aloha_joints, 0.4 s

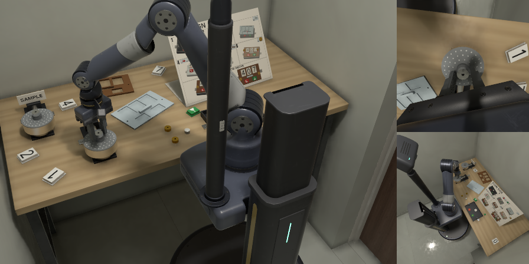R joints -56 40 85 0 55 -146, 322 390 94, 0 0 -100, -38 92 0, 34. Torso joints 498. Base. Camera -781 544 994, 69 -33 -64, -43 -91 0
[-0.978, 0.690, 1.482, -0.001, 0.967, -2.553, 0.31, 0.498, 0.000, 0.000, 0.000]

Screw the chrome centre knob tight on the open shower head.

[-0.977, 0.692, 1.481, -0.001, 0.967, -2.833, 0.31, 0.498, 0.000, 0.000, 0.000]
